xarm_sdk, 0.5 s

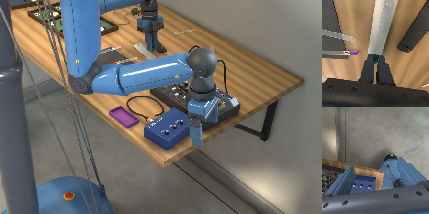R 361 -399 177, 16 -2 -99, -78 -62 -11, 94. L 488 272 52, 4 -19 -98, 98 18 0, 12. Base. Camera -195 -1244 993, 35 72 -60, 92 -40 7
right.set_servo_cartesian([361.2, -398.8, 177.3, -173.4, -6.7, -52.0])
right.set_gripper_position(850)
left.set_servo_cartesian([487.8, 271.9, 51.9, 179.9, 11.4, 100.5])
left.set_gripper_position(110)
base.move(0.0, 0.0, 0.0)

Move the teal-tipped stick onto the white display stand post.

right.set_servo_cartesian([361.1, -398.7, 177.3, -173.4, -6.7, -52.0])
left.set_servo_cartesian([487.6, 272.3, 47.6, 179.9, 11.3, 100.5])
left.set_gripper_position(87)
